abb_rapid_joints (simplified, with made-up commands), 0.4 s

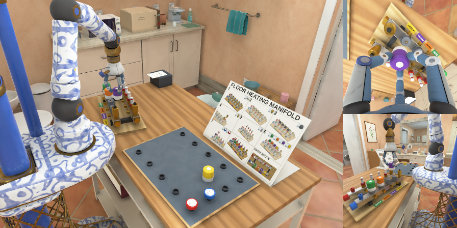R joints -40 9 -2 120 0 52 -50, 343 226 195, 0 0 -100, 4 100 0, 38, tips 0 -27 146, 22 13 146, -24 14 146. Torso joints 592. Base. Camera -97 -944 801, 47 71 -52, 84 -54 1
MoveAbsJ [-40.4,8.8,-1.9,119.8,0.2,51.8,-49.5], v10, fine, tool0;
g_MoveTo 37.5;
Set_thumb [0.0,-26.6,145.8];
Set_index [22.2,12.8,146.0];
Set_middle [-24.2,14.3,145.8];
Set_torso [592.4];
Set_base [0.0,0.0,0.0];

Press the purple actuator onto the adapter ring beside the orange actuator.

MoveAbsJ [-48.2,16.4,-1.4,113.4,1.2,50.2,-49.2], v200, fine, tool0;
g_MoveTo 22.7;
Set_thumb [0.0,-11.3,139.2];
Set_index [3.2,0.8,136.0];
Set_middle [-5.2,1.4,135.8];
Set_base [0.0,0.1,0.0];
